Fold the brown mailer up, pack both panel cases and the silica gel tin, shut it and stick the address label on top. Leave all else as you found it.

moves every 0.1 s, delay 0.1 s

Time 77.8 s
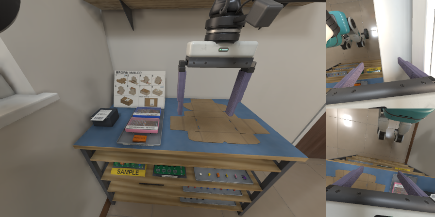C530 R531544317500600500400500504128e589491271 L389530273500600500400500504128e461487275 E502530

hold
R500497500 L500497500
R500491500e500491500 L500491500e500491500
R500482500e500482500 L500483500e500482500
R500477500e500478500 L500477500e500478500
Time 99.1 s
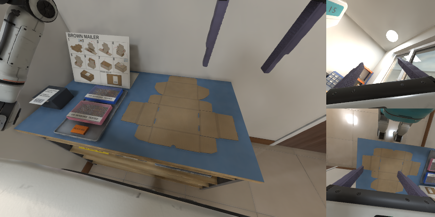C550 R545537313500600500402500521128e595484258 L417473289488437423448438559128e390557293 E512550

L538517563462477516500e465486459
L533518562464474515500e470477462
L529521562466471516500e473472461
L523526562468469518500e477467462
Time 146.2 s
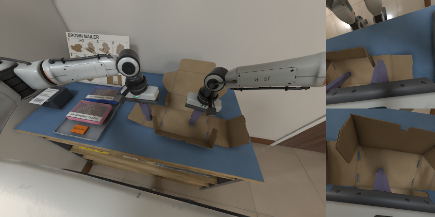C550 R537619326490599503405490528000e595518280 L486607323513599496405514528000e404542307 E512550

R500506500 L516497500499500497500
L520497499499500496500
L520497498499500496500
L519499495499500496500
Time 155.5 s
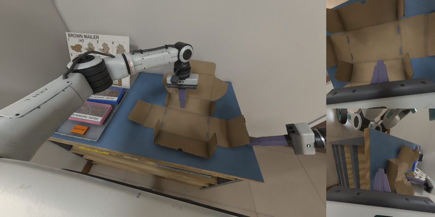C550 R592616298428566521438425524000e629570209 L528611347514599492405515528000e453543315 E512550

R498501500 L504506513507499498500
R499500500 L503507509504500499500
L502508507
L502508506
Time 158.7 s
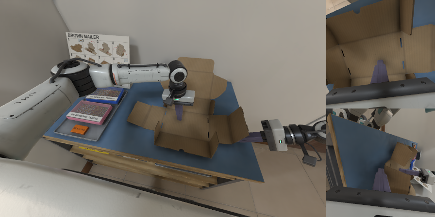C550 R574617303426563522442423527000e626576213 L523620332515599496405516528000e440547316 E512550

hold
hold
R498492504498498496500 L499509499
R497485507497497491500 L499511499
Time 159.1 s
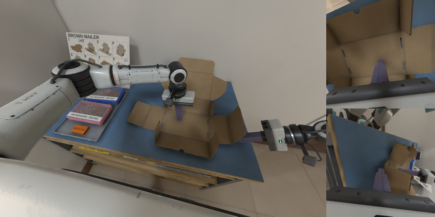C550 R574617303426564521442424528000e626576213 L523620332515599496405516528000e440548316 E512550

R494483507497498488500
R491484505497499488500
R489485505497500489500
R486487505497500490500
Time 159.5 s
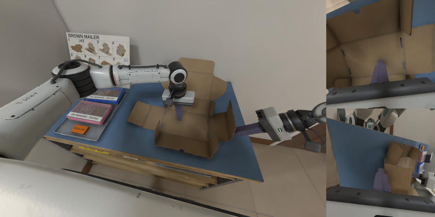C550 R570608306440578515427438529000e627573224 L524620332515599496405516528000e441548316 E512550

R484489505498500491500
R483491505498500492500
R481493506498500493500
R480495506498500494500
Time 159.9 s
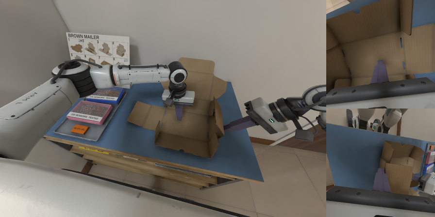C550 R563604307450586513420449531000e625572232 L523620332515599496405516528000e441548316 E512550

R480498506498500494500
R481501506498500495500
R488501504
R498500501
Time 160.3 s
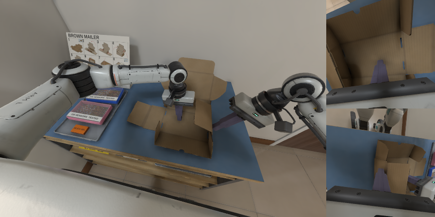C550 R555604310458590511416457532000e621573244 L524620332515599496405516528000e441548316 E512550

R512500498501500502500
R523501495501500504500
R527505494501500506500
R526509494501500507500
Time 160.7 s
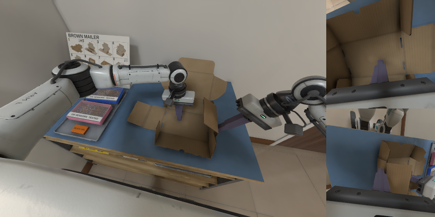C550 R563604308453588512418452532000e625572236 L523620332515599496405516528000e440548316 E512550

R524512495502500509500
R523512495503500510500
R526507494
R527501493
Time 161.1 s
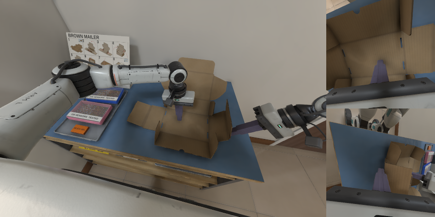C550 R572608305443581515424442530000e628571225 L523620332515599496405516528000e440548316 E512550

R520493485499499495500
R512486477498498490500
R508483473498497489500
R508484474499497490500
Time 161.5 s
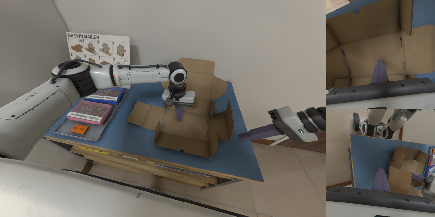C550 R581603295453587512417451528000e633561217 L524620332516599496405516528000e441548316 E512550

R505491484499498494500
R501498496499499498500
hold
hold
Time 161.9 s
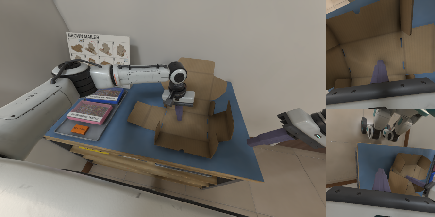C550 R582600291458590511414456527000e634557214 L524620332515599496405516528000e441548316 E512550

hold
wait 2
R501501502
hold
hold
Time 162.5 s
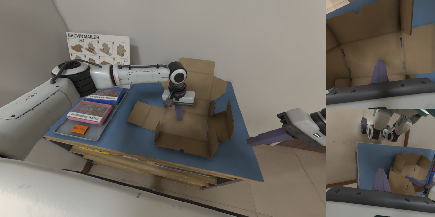C550 R582601291458590511414456527000e634558215 L524620332515599496405516528000e441548316 E512550

hold
R493491493499499497500 L498497500499498501500
R486482485499499493500 L497482502499496501500
R482481486499498492500 L498465507501497500500
R479485490498498493500 L497456511503499500500
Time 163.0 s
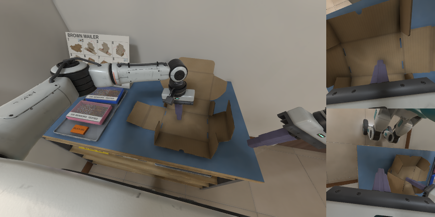C550 R578595287464593510411463526000e634557218 L523614332515599496404515525000e440544316 E512550

R478488495498498493500 L497456514503499501500e501474502
R476490498499498493500e492502537 L496458516503499501500e502474501
R471492500499499494500e492493538 L494464519503500501500e502479500
R465495502500499495500e490491541 L493473523503500501500
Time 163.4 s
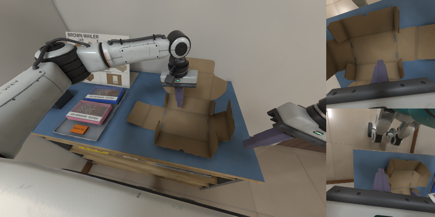C550 R569590285473596507407472525000e631559230 L521597338514599501404513524000e440535316 E512550

R457499505501499497500e486491544 L491485527502500501500
R452501508502500498500e481490547 L490493529502500501500
R449502508502501499500e477489547 L489496530503500501500
R449503508502501499500e470494547 L488498531503500501500
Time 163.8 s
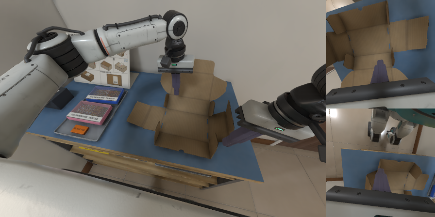C550 R548590288480598509405479524000e622554256 L517589351512599505404511525000e441531316 E512550

R449506507503501499500e465499544 L490500529503499501500
R450510505504501500500e466494537 L492502526
R453515502506501501500e468497529 L494504523
R455518500507501501500 L496506519501500500500
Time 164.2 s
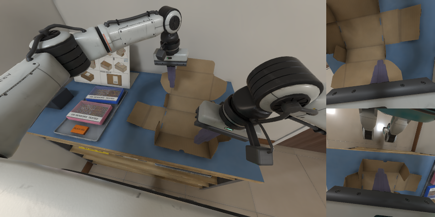C550 R526593290483598514405480525000e606552274 L513589363511599507403509524000e444531316 E512550

R456520499507501501500 L498507515
R458519500508502501500 L498507512
R460515502508502501500 L498509505
R462510505507501501500 L497512498
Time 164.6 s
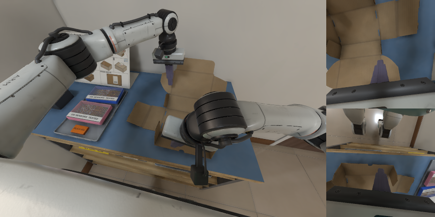C550 R509601290484596524406478524000e592555281 L511592369511599508403509525000e446532316 E512550

R464507508506501501500 L495514492
R468504508506501501500 L496513489
R480502505504501501500 L498508493
L499503497
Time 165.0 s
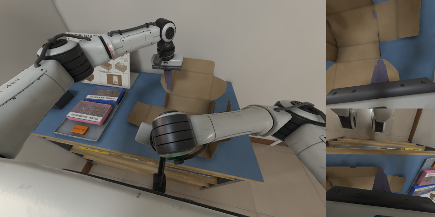C550 R492604293484592534406475524000e574556287 L510598366511599508403509525000e442535317 E512550

hold
L500500500
hold
hold
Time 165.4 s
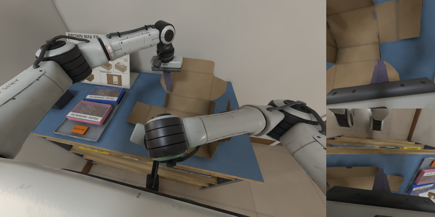C550 R491604293483592535406474524000e574556287 L510598366511599508403509525000e441535317 E512550

hold
R500500499
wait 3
R500502503 L499504497
R501504506 L499507494
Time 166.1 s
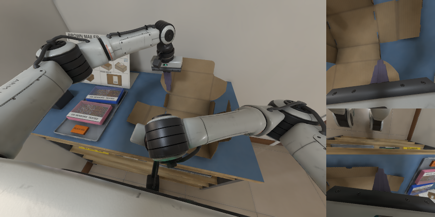C550 R491605294483592535406474524000e574556287 L510598365511599508403509525000e441536317 E512550

R502506506 L498509494
R502505507 L498508494
R503499509502500500500 L497503492499500500500
R504493512503501499500e502498500 L497499488498500501500
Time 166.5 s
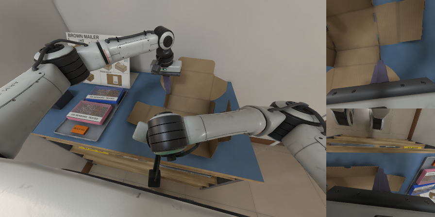C550 R492606297483592536406474523000e576556287 L508601362511599508403509524000e438537317 E512550

R505491516503501499500 L497497486497501501500
R506491519503501499500 L496497485
R507492520504502499500 L496498484497500501500
R506495521504502499500 L496498483497500501500e492497500
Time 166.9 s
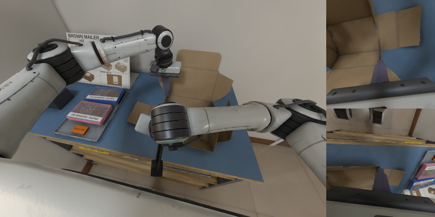C550 R494602304485590541406474524000e578554287 L507600356510599505404508525000e435537316 E512550

R506496521503501499500 L496499483497500500500e491497500
R507498521503501498500 L495500483
R507498522503501499500 L495502483498500501500
R507500521503501499500 L495503483497500501500
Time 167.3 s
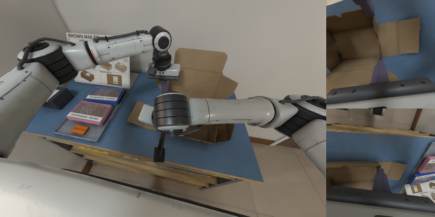C550 R496600311487589544406474523000e579552287 L505599349510599503403509525000e431536316 E512550

R506501519503501499500 L496505483497501501500
R506503517503501499500 L495505482
R506505516503501499500 L495506481498500501500
R505507514502501498500 L496507483
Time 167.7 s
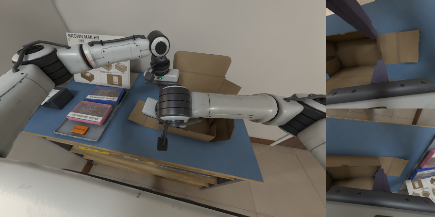C550 R498599319487586549407473523000e581551287 L503601341509600500404508525000e427537316 E512550

R504507508 L498505490498500500500
L499503496
R502506501
hold
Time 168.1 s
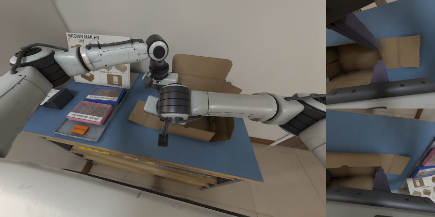C550 R499599322488586550406474523000e582551287 L502602337508600498404509525000e425539315 E512550

L500501501
L500501500
R501506499 L499504496500501500500
L498508491
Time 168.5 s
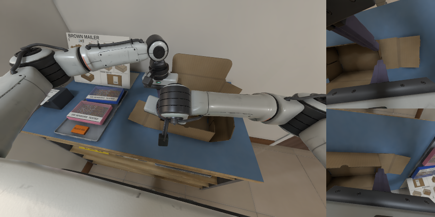C550 R499599322488586550406474523000e582551287 L502602337508600498404509525000e425539315 E512550

L499512492500501500500
L500515496
L500515498
L500515498e501504500
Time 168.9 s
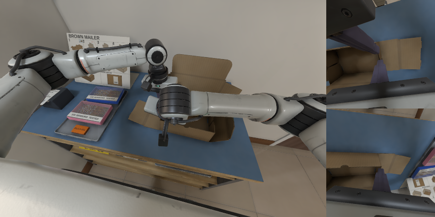C550 R500600323489585551406474523000e582551287 L502604335509600500404509526000e424540315 E512550

Le501503500
hold
R501505498
R505495492497500500500
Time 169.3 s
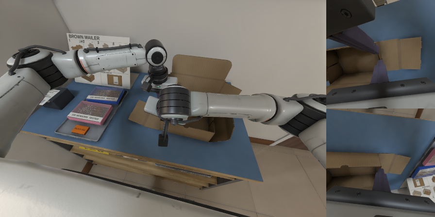C550 R500600323489585551406474523000e582551287 L502604335509600500404509526000e424539315 E512550

R510483483495500499500e506494500
R518475484495500499500
R526476488494500500510
R535478492494500500509
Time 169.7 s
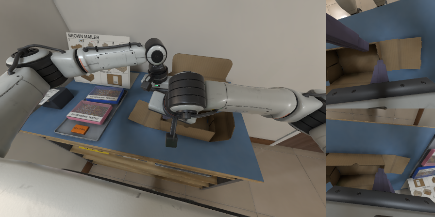C550 R507590316489589544406476525000e588546285 L502603335509600500404509526000e424539315 E512550

R543481495494499500513
R548482498494499500500
R549483499493499500510
R550484499493499500500
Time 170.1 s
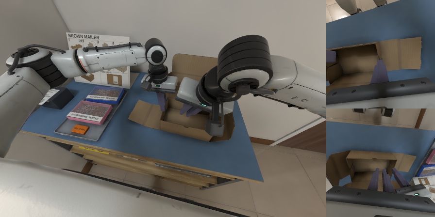C550 R525582314488592538406477526018e602543279 L502604335509600500404509526000e423539315 E512550

R550486500494499500509
R550489503496499502500
R549493505498499504510
R549499507499500505500
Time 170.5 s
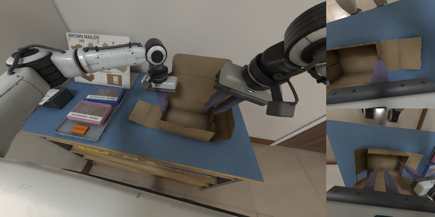C550 R550576314484594531406475525037e622542260 L502604335509600500404509526000e424539315 E512550

R549502510501500506511
R550504511502500507500
R550505511503501507511
R548507511503501507500
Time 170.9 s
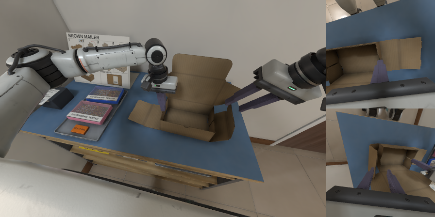C550 R569577317475591533409466525058e630544245 L502604335509600500404509526000e424539315 E512550

R545508512502500507505
R536513512502500506500
R526520511502501506500
R515528510502501506500
